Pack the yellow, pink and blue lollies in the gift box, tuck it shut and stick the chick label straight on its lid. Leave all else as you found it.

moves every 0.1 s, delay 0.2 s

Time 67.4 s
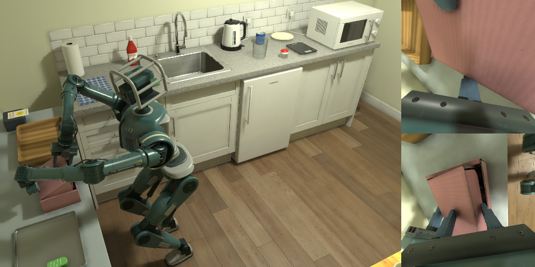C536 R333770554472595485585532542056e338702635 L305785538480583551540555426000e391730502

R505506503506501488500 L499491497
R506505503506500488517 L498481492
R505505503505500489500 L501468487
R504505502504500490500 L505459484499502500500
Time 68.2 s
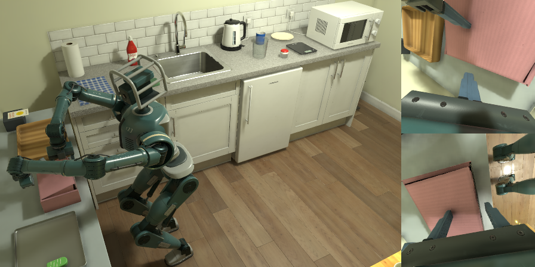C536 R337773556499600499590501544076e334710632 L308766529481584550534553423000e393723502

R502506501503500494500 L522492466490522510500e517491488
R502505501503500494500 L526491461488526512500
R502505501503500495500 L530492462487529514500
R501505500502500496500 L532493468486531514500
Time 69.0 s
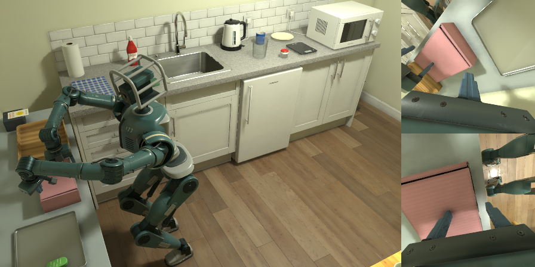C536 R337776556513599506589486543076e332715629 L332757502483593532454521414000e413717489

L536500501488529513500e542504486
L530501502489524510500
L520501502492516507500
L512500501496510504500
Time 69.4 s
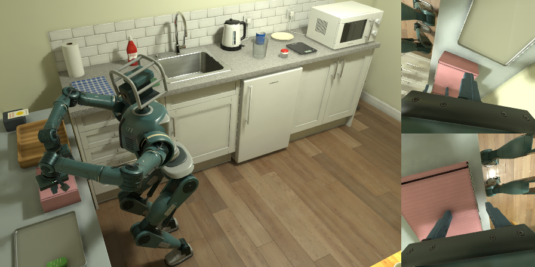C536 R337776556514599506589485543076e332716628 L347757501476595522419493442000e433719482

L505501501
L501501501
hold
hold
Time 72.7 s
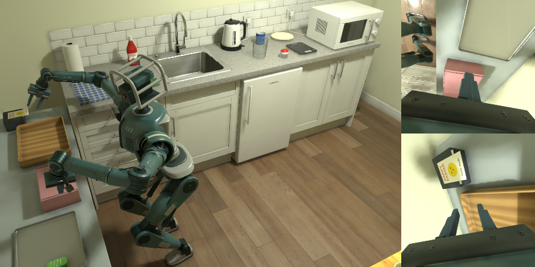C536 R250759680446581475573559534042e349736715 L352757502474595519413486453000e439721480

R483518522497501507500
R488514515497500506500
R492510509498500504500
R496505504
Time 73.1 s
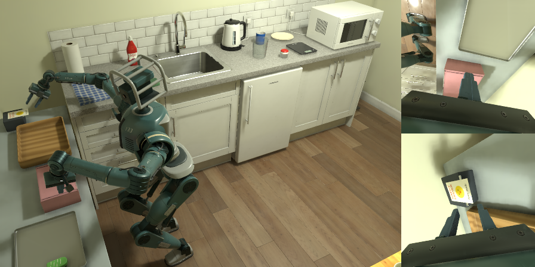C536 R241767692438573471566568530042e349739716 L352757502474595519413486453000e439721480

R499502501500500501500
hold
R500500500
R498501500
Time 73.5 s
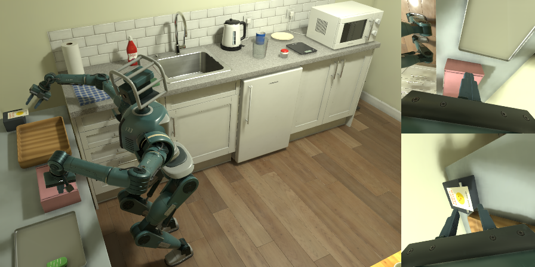C536 R240769693436571470564571530042e350740716 L352757502474595519413486453000e439721480

R493505499
R487510498
R484514497
R483515496500500500460
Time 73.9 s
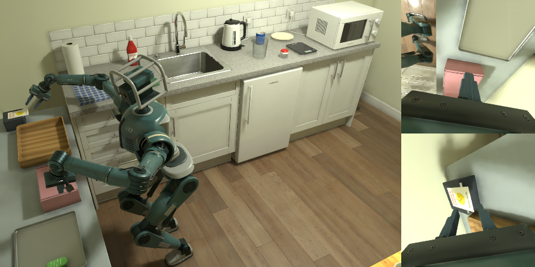C536 R238770693436571470564571530042e347739714 L352757502474595519413486453000e439721480

R486514496500500500460
R490510496501500500463
R495505498
R497500498500500500500
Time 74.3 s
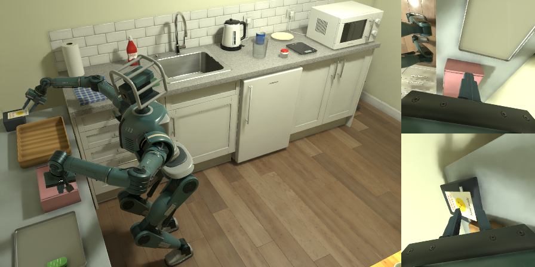C536 R232776691436571470564571530027e342739710 L352757502474595519413486453000e439721480

R496498498
R497501498
R499507499
R499508499
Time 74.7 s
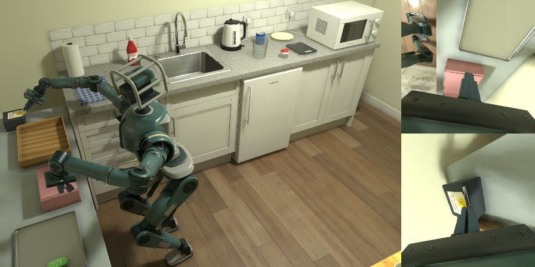C536 R230774690435569470563572529001e341739708 L352757502474595519413486453000e439721480

hold
hold
hold
hold
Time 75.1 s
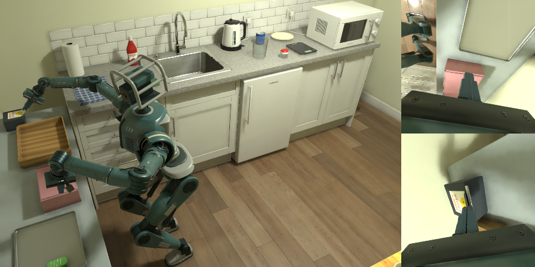C536 R229773690435569470563572529000e340739707 L352757502474595519413486453000e439721480

R498500499
R497492498
R495482497
R494476497
R494474498
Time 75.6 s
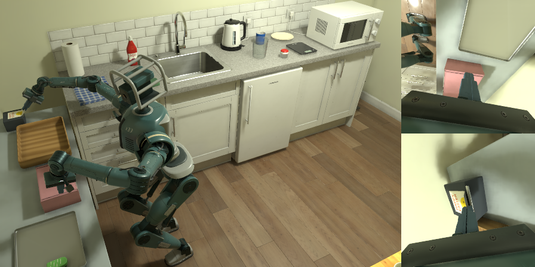C536 R229772690436571470564571530000e339738706 L352757502474595519413486453000e439721480

R494473498
R496470498
R498468497
R504468492
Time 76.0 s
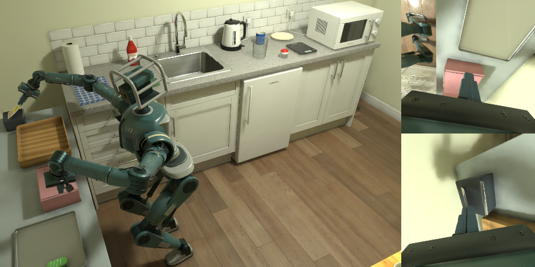C536 R226761689436571470564570530000e336734701 L352757502474595519413486453000e439721480

R510470483e510484506
R519482473
R525495464
R528502458
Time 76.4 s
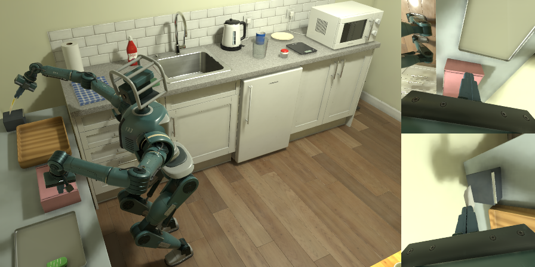C536 R228748685436571470564570530000e336727699 L352757502474595519413486453000e439721480

R531502453
R534502449
R535502448
R534503449e503497502
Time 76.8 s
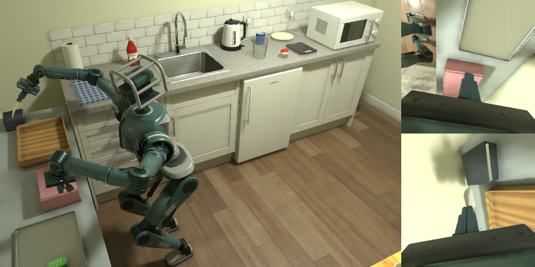C536 R240746668436571471564571530000e344728708 L352757502474595519413486453000e439721480

R534502448e501492498
R534502448e499490495
R534502449e496488491
R534503450e494486488
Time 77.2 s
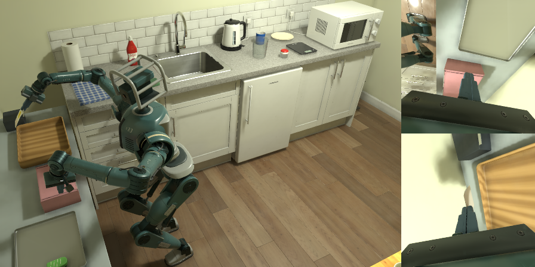C536 R255747645436571471564571530000e346727710 L352757502474595519413486453000e439721480

R534502449e492484484
R535501449e491481480
R535502449e490479475
R533501450e490478471
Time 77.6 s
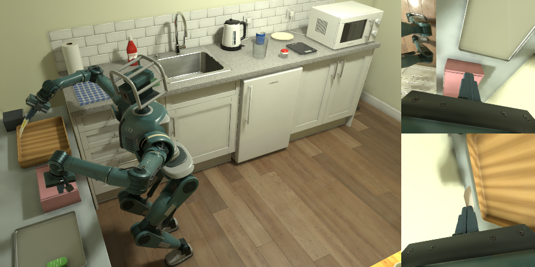C536 R270748624436571470564571530000e343721704 L352757502474595519413486453000e439721480

R533502450e490477466
R534502449500499500500e491477462
R534502449e492478458
R533501450e494479455
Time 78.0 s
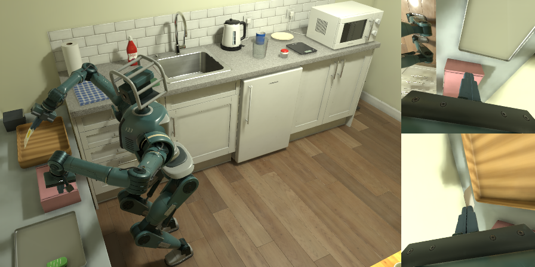C536 R286749602436571470564571530000e339711691 L352757502474595519413486453000e439721480

R534501450e497480451
R534502450e500483449
R534502449e502486447
R534501450e505489446
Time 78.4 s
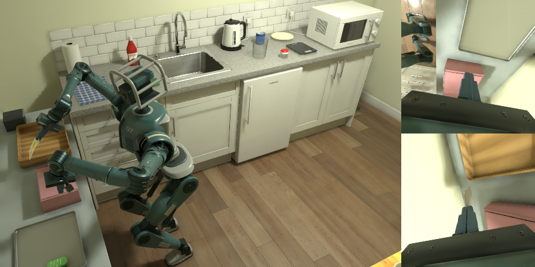C536 R301750580436571470564571531000e337701672 L352757502474595519413486453000e439721480

R534501449e509491446
R531502453e512495450
R528502458
R521501468
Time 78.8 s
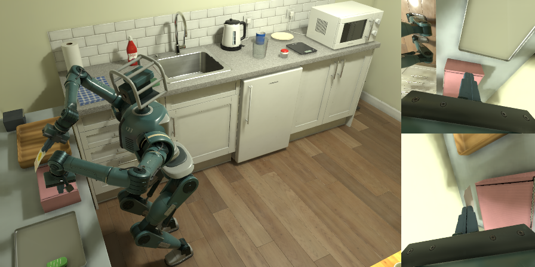C536 R318751555436571470564570531000e341696642 L352757502474595519413486453000e439721480

R514500479
R507500490
hold
hold
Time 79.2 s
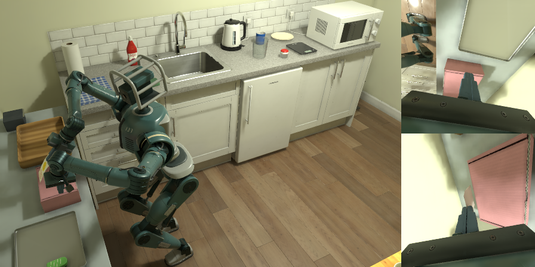C536 R326751544437571470564570531000e344696632 L352757502474595519413486453000e439721480

hold
hold
R502506501500498501500
R503513502500497501500
R503517502
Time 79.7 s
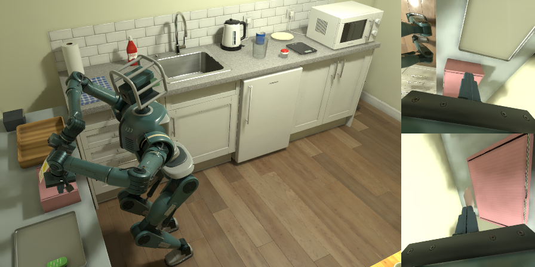C536 R327751543437571469564570531000e344696632 L352757502474595519413486453000e439721480

R502516501
R504513502
R507509504 L499500501
R509509504 L494502506499500499500
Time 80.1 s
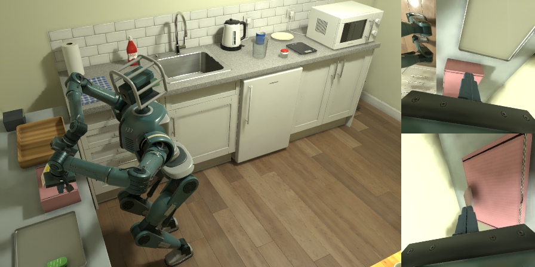C536 R328758544437571468563571532000e343698631 L352757502474595519413486453000e439721480

R509510504499500501500 L487504513498500497500
R508511504498500503500 L478506523496501495500
R507511504497500506500 L471508531495501494500e458485517
R507511504496500508500 L467510535494500493500e452483524
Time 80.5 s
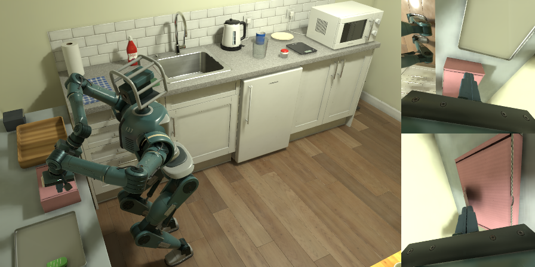C536 R331762546436570467562571532000e343698631 L349758505476595518413487453000e436719481

R507512504496499509500 L466510535494500493500e450487528
R506512503496499509500 L466509536495501493500e450492532
R505513502496500509500 L465510536495501493500e450496537
R503513502496501508500 L465510535494500494500e452499541
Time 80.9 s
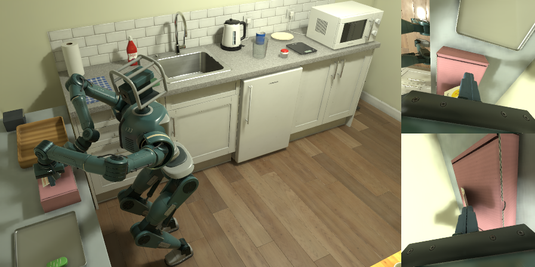C536 R335767547430561463554579528000e345697628 L335762519486599510411492455000e415713490

R503511502496500507500 L467511533494500494500e456504542
R502508501497500506500 L476517525496500495500e467509533
R501505500498500504500e506501491 L485524516498501497500
R501503500 L493526506
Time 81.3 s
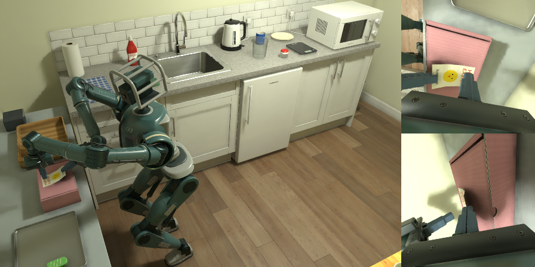C536 R336772548422548460543588522000e348699620 L319767535498600501410499456000e391714511

R500500500500500500512 L497522502
L500517500
L501511500
L500506500
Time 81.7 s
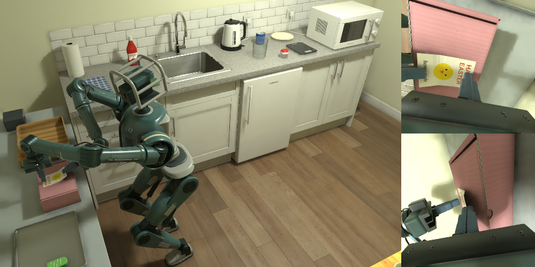C536 R337773548421546459541589521000e349699619 L316776538500600500410500456000e388718512

hold
hold
hold
hold
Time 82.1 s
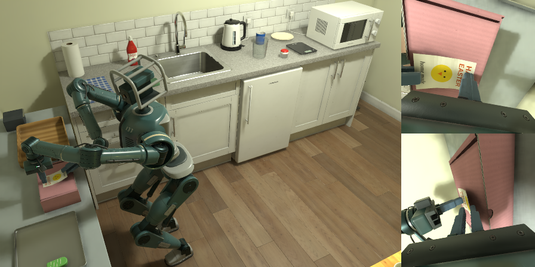C536 R337773548421546459541589521012e349699619 L316778538499600500410499456000e388718512

R506500502 L500504499
R512500505 L500503499
R517499508 L500502500500500500500
R519499510501500498500
R523497511503501495500
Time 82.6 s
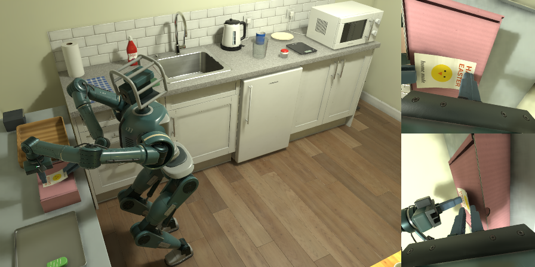C536 R340773550421546459541589521012e350698619 L316778538499600500410499456000e388718512

R524498511504501493488
R522505510504501493500
R517513508503501493500
R508522504502501495500
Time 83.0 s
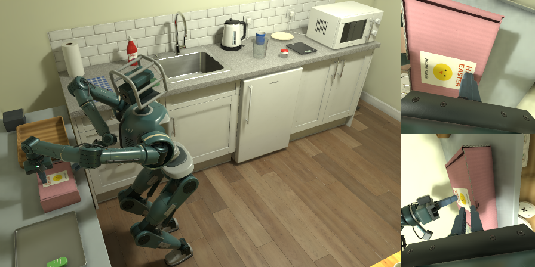C536 R349772554424552461546585524007e351697620 L316778538499600500410499456000e388718512

R499526499501500498500e499511487
R491524496
R488518494 L501502500
R487510494 L507503503
